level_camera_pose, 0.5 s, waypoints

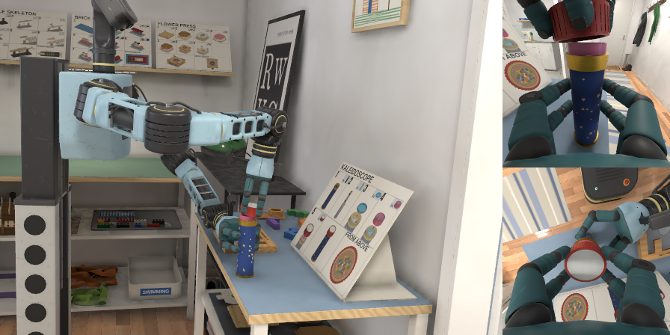R 20 321 1313, -14 99 0, 5 0 100, 39, tips 19 -29 130, 19 27 130, -19 26 131, -19 -28 131. L 10 411 1315, 42 4 -91, -91 0 -42, 35, tips 19 26 130, 19 -25 131, -19 -25 130, -19 26 131. Camera 501, 1 17 99, 100 -5 0
R505580578486599500505500600039t500500500i500500500m500500500r500500500 L502603579542504409409500458035t500500500i500500500m500500500r500500500

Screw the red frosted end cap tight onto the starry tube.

R504583578486599501504500600024t499513497i500478493m500479493r500524492 L503603579542504409409500458020t500480494i500535483m500534484r500465483
